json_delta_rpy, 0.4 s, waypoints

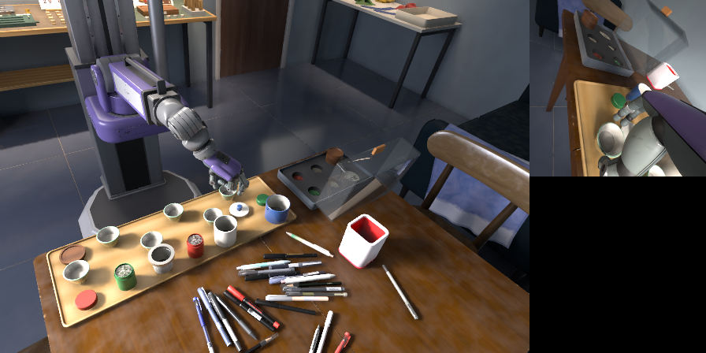R 609 126 43, 0 0 -100, 66 75 0, 57, tips 15 12 122, 24 84 123, 6 84 123, -9 31 78, -18 32 70. Base. Camera 1216 -217 682, -61 47 -64, 54 84 10

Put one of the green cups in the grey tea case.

{"arm": {"position": {"x": -0.6, "y": -0.1, "z": -5.1}, "grip": 0.34, "thumb": {"thumb_x": 0.0, "thumb_y": 9.2, "thumb_z": 0.0}, "index": {"index_x": 0.0, "index_y": -9.3, "index_z": 0.0}, "middle": {"middle_x": 0.0, "middle_y": -7.6, "middle_z": 0.0}, "ring": {"ring_x": 0.4, "ring_y": -0.4, "ring_z": -1.6}, "little": {"little_x": 0.2, "little_y": 0.1, "little_z": 0.6}}, "base": {"forward": -0.1, "left": 0.1, "turn_left": 0.0}}
